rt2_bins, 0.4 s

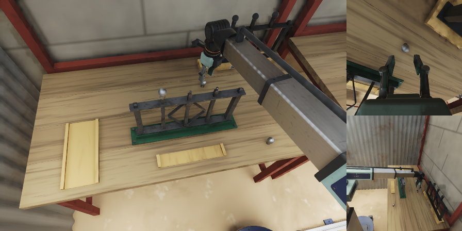R 179 -829 86, 1 0 -100, -85 -52 -1, 48. Base. Camera 461 -245 761, -12 -51 -85, -98 19 3

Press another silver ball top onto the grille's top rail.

0 127 127 126 128 129 127 128 128 128 128
